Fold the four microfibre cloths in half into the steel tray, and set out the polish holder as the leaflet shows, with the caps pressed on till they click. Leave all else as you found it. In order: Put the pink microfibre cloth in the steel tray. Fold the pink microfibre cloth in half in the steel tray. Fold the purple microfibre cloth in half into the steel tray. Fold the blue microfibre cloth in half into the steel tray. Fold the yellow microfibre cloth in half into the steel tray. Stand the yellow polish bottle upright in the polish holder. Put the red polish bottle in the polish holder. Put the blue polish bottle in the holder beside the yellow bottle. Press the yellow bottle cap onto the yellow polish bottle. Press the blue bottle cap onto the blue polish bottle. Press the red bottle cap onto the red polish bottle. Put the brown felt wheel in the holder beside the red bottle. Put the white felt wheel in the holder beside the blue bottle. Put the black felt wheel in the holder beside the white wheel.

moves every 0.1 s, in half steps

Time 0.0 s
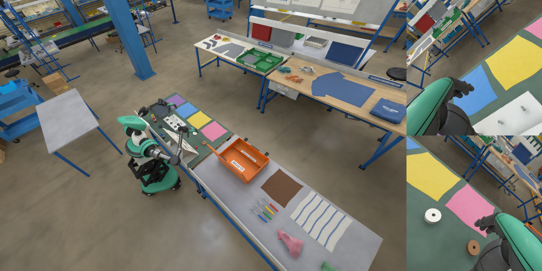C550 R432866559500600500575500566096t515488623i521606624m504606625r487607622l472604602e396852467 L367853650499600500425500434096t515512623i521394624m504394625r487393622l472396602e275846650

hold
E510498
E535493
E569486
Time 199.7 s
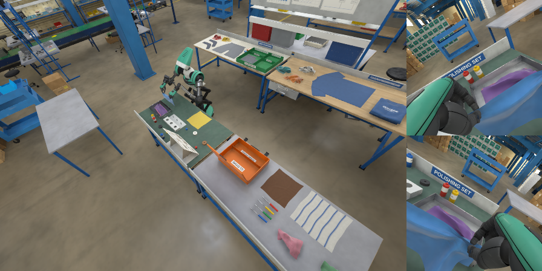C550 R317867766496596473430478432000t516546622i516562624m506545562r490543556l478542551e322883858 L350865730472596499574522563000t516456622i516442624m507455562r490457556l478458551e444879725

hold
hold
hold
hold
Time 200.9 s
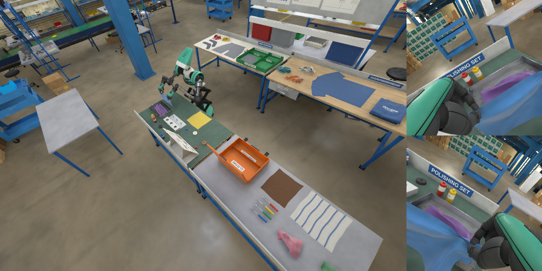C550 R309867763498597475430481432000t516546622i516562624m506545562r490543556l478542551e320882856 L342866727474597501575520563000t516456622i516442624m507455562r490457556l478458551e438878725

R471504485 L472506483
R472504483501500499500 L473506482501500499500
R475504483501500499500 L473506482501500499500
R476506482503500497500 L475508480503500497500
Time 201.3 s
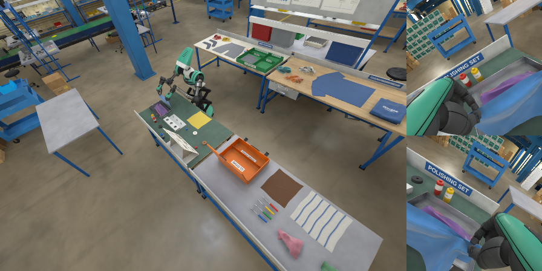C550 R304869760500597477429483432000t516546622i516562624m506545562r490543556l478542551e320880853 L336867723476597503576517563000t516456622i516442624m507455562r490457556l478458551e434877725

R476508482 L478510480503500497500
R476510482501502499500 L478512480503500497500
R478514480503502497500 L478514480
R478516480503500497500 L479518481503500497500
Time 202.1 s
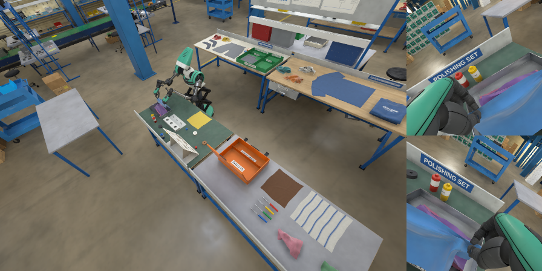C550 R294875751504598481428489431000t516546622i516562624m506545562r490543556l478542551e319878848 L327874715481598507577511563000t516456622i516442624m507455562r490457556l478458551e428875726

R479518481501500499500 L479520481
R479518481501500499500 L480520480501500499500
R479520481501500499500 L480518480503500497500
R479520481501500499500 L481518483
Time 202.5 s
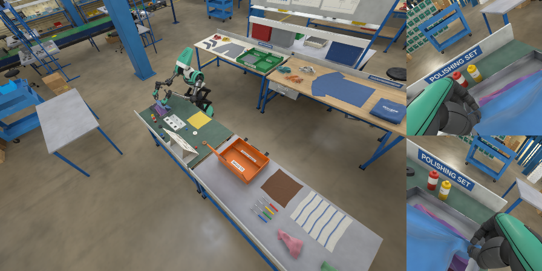C550 R289880747506598482428492431000t516546622i516562624m506545562r490543556l478542551e320877845 L322879710483598508577508563000t516456622i516442624m507455562r490457556l478458551e425874727

R478518483501500499500 L481520483501498499500
R479518484501502499500 L479520481
R481518483501502499500 L479518481501500499500
R479520481501500499500 L481518483
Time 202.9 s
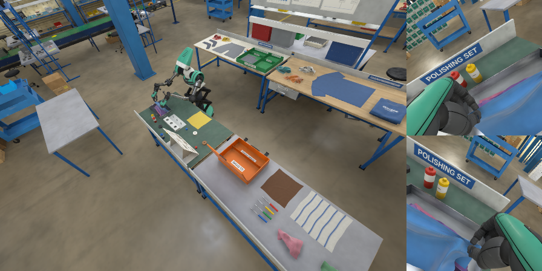C550 R285884743507598483428494431000t516546622i516562624m506545562r490543556l478542551e320876842 L318883706484598510577506564000t516456622i516442624m507455562r490457556l478458551e421873728

R479518481501500499500t500503499 L481520483501500499500
R479518481501500499500 L479520481501500499500
R479520481501500499500 L479520481501500499500
R479520481501500499500 L482520481501500499500
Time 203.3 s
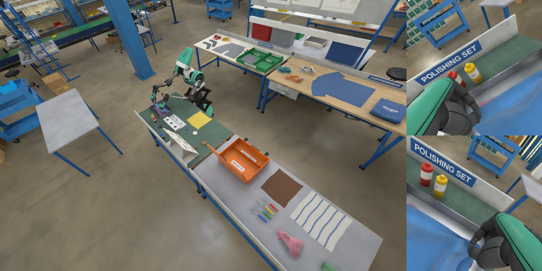C550 R280889739509598485428496431000t516546622i516562624m506545562r490543556l478542551e320874838 L313888702486598511577504563000t516456622i516442624m507455562r490457556l478458551e417872729

R481518483501500499500 L481520483503500497500
R481518483501500499500 L479518481
R479518481501500499500 L479518481501498499500
R481520483503500497500 L481520483
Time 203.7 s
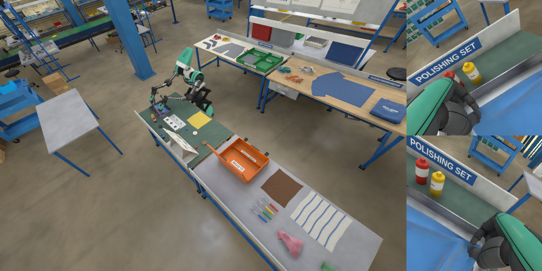C550 R276893735511599487428498431000t516546622i516562624m506545562r490543556l478542551e321871833 L309892699488598513577501564000t516456622i516442624m507455562r490457556l478458551e413869730

R482518484 L483518483500500497500
R487512488 L488514489
R491506492500502500500 L493506493500500500500
L497502497
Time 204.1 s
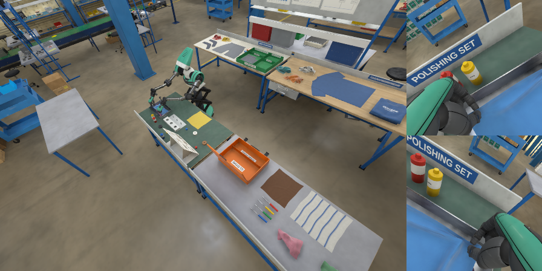C550 R273896733512599488428500431000t516546622i516562624m506545562r490543556l478542551e321869830 L306895696489599513577500564000t516456622i516442624m507455562r490457556l478458551e409867731

R500500500
hold
hold
R499500499 L499500499
R497500497 L497500497
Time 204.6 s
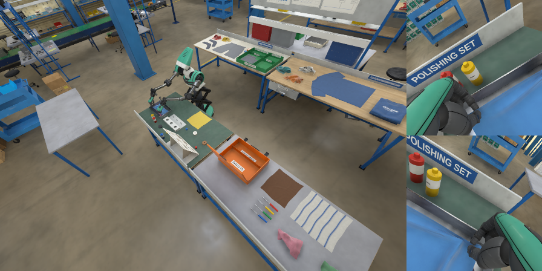C550 R272896732512599488427500431000t516546622i516562624m506545562r490543556l478542551e321869830 L305895696489598513577500564000t516456622i516442624m507455562r490457556l478458551e409867731

R493500496 L493500496
R491500495499498501500 L491500495
R490502494 L490502494
R491502492499500501500 L488502492
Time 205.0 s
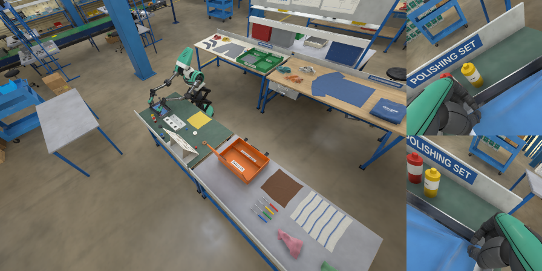C550 R270897731511599487428499431000t516546622i516562624m506545562r490543556l478542551e321867828 L303896694489598513577500564000t516456622i516442624m507455562r490457556l478458551e407865732

R488500492 L490502494499500501500
R490502494 L491500492
R493502496499500501500 L494500495
R496500496 L494498498
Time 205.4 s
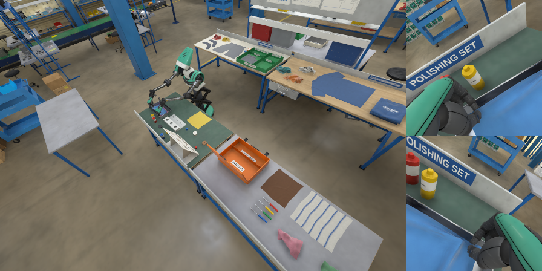C550 R269897730511598486428498431000t516546622i516562624m506545562r490543556l478542551e321866826 L301896693488598513577501564000t516456622i516442624m507455562r490457556l478458551e405863732

hold
hold
hold
hold
R503494503 L503496503499498501500
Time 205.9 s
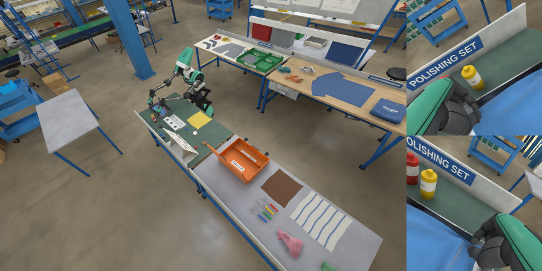C550 R268897729510598486428498431000t516546622i516562624m506545562r490543556l478542551e321865826 L301896693488598513577501564000t516456622i516442624m507455562r490457556l478458551e404863732

R507486507499500501500 L506488505
R512476511497500503500 L513478509497500503500
R514468515497500503500 L516466512496500504500
R515464516497500503500 L518462513496500504500
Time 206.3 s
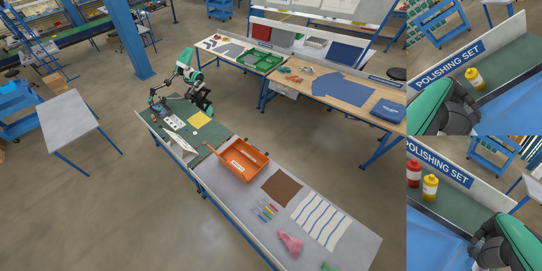C550 R271892732508598485428495431000t516546622i516562624m506545562r490543556l478542551e321868829 L304891695485598510577505564000t516456622i516442624m507455562r490457556l478458551e408866731

R515460513496500504500 L515462513496500504500
R512460511495500503500 L510460509496500504500
R509460508495500503500 L509460505496500504500e513496488
R506458505495500506500 L507458504496500507500
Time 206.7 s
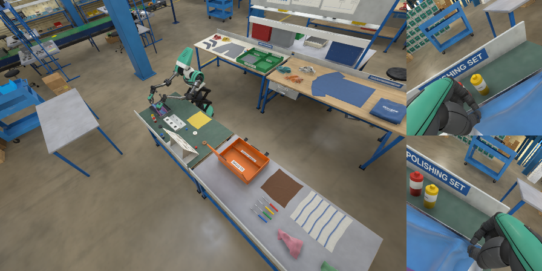C550 R273883734505598480428490431000t516546622i516562624m506545562r490543556l478542551e320869832 L306882696481598507576510564000t516456622i516442624m507455562r490457556l478458551e411866729

R504456504495500506500e489492509 L504458504495500506500
R504456504495500506500 L506458502495500506500
R503458505495500506500 L503456503495500506500
R502458504495500506500 L503456503495500506500
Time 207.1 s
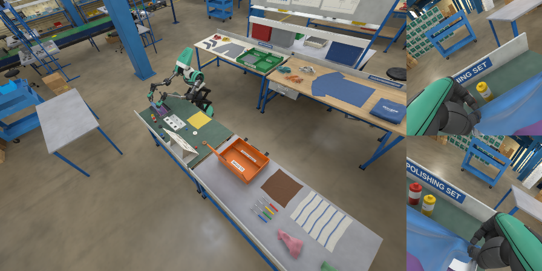C550 R274874734501597477429484432000t516546622i516562624m506545562r490543556l478542551e318868834 L306873697477597503575516564000t516456622i516442624m507455562r490457556l478458551e413866727

R503456503495500506500 L503456503495500506500
R503456503495500506500 L504458501495500506500
R501458501496500504500 L503458500495500506500
R501470501497500503500 L503468500
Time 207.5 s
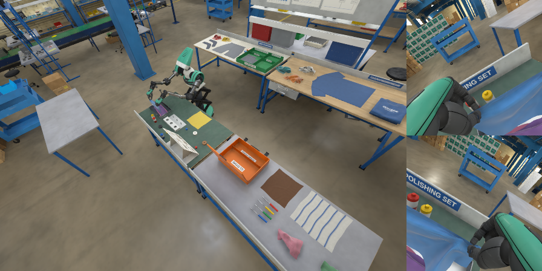C550 R274865734497596473429479433000t516546622i516562624m506545562r490543556l478542551e317866834 L307865697472596499575522563000t516456622i516442624m507455562r490457556l478458551e413864726

R501480501497500503500 L501480501499500501500
L500490500
hold
hold
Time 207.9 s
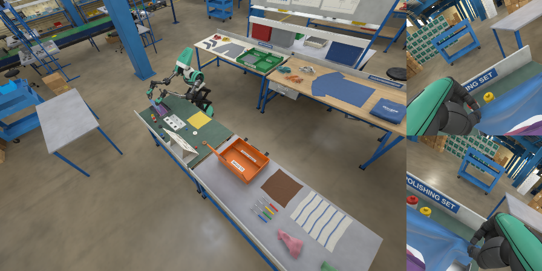C550 R274864734496596472429478433000t516546622i516562624m506545562r490543556l478542551e317866834 L307863697472596499575522563000t516456622i516442624m507455562r490457556l478458551e413863726

hold
hold
hold
hold
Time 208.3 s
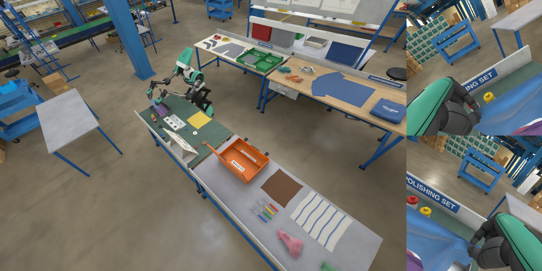C550 R274864734496596472429478433000t516546622i516562624m506545562r490543556l478542551e317866834 L307863697472596499575522563000t516456622i516442624m507455562r490457556l478458551e413863726

hold
hold
hold
hold
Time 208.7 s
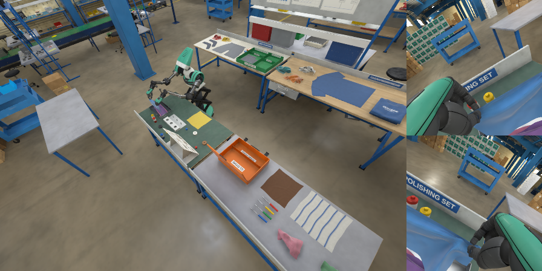C550 R274864734496596472429478433000t516546622i516562624m506545562r490543556l478542551e317866834 L307863697472596499575522563000t516456622i516442624m507455562r490457556l478458551e413863726

hold
hold
hold
hold
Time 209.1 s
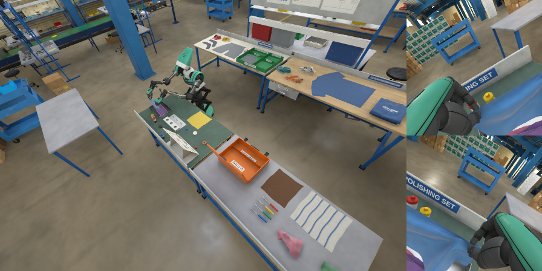C550 R274864734496596472429478433000t516546622i516562624m506545562r490543556l478542551e317866834 L307863697472596499575522563000t516456622i516442624m507455562r490457556l478458551e413863726

hold
hold
hold
hold
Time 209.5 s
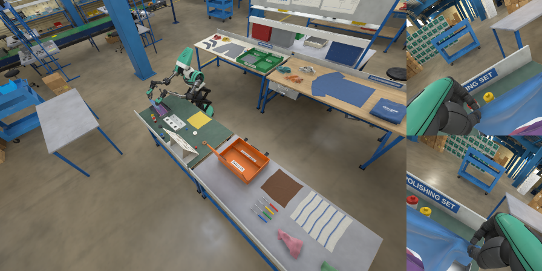C550 R274864734496596472429478433000t516546622i516562624m506545562r490543556l478542551e317866834 L307863697472596499575522563000t516456622i516442624m507455562r490457556l478458551e413863726

hold
hold
R504496504 L506498505
R510496509 L512496511
R521494519 L521494516
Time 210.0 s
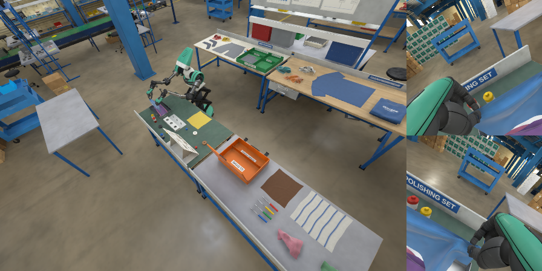C550 R275864735496596472429478433000t516546622i516562624m506545562r490543556l478542551e316866835 L308863698472596499575522563000t516456622i516442624m507455562r490457556l478458551e414864726

R528492525 L527490524501502501500
R533490529501500499500 L533490529
R536490529t500505498i501494498 L534490531
R536492529t500504499i501495499 L534492531
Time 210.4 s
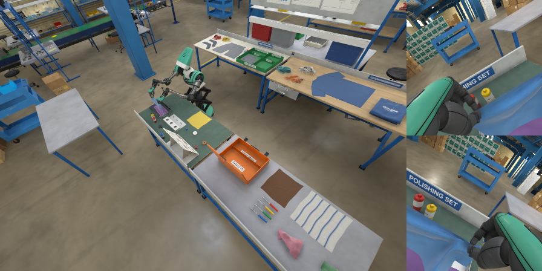C550 R282862741496596473429478433000t516546622i516562624m506545562r490543556l478542551e316869839 L314861704471596499575523562000t516456622i516442624m507455562r490457556l478458551e418867725

R534494531t500506498i501493498 L534492531e522506493
R534494531t500508497i501491498 L534494531501500499500
R536494529501498499500t501510496i502489497 L534496531
R536498529t500508497i501491497 L534498531501502499500
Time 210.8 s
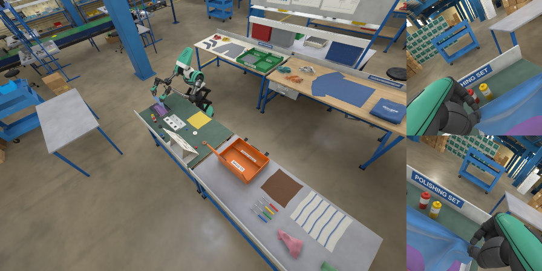C550 R289861747496596473430478432000t516546623i516561624m506545562r490543556l478542551e317872843 L322860710472596500575522563000t516456622i516442624m507455562r490457556l478458551e423869724

R534498531501500499500t500504499i500495499 L533496532501502499500
R534498531503500497500 L534498531503500497500
R534500531t500505498i501494498 L534498531503500497500
R534500531503500497500t500505498i501494498 L534500531
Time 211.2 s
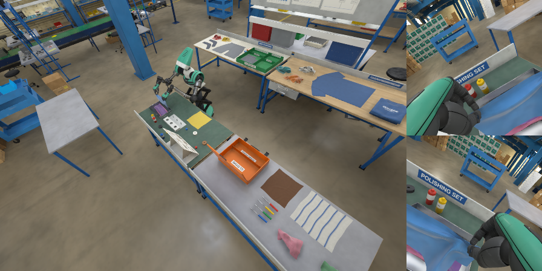C550 R296861754498596474429480432000t516546623i516562625m506545562r490543556l478542551e317875847 L329860717473596501575521562000t516456622i516442624m507455562r490457556l478458551e427872724

R534502531503500497500 L534500531503500497500
R534502531503500497500e498506520 L534502531
R534502531503500497500 L533502532501500496500
R534502531503500497500 L533502532501502496500
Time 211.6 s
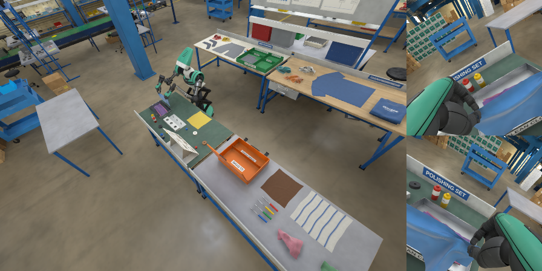C550 R304861760499597475429482432000t516546623i516562624m506545562r490543556l478542551e318877851 L337860724475597502576519563000t516456622i516442624m507455562r490457556l478458551e431874724

R534502531503500497500 L534504531503502497500
R534504531 L536504529503500497500
R534506531504498498500 L534504531503500497500
R534506531 L533504532503500497500
